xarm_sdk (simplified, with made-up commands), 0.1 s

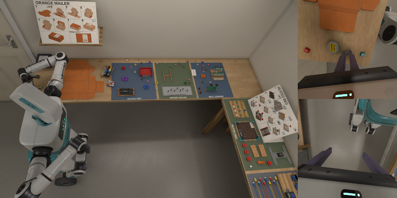R 303 -217 1064, 0 0 -100, 0 100 0, 128. L -199 440 815, 0 0 -100, 27 -96 0, 14. Base. Camera 540 -582 2394, 13 50 -86, 99 -8 10
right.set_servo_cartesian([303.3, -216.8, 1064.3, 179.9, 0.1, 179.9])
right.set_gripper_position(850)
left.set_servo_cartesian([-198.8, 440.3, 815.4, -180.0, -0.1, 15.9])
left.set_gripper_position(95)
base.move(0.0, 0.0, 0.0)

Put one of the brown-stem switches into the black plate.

right.set_servo_cartesian([303.1, -216.9, 1063.9, 179.9, 0.1, 179.9])
left.set_servo_cartesian([-198.8, 440.3, 827.4, -180.0, -0.1, 15.9])
left.set_gripper_position(0)
base.move(0.2, 0.0, 0.0)
